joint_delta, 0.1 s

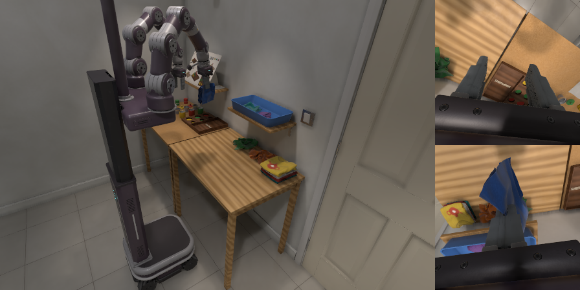R joints -34 16 26 88 -6 43 38, 429 40 527, 14 0 -99, 0 100 0, 4. L joints 23 10 37 101 0 33 -3, 375 322 457, 0 -1 -100, -34 94 -1, 57. Torso joints 987. Base. Camera -294 -1190 951, 48 72 -50, 84 -54 2

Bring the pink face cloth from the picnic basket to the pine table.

R501504499496501502498502 L499503499496499502502500 B504500500
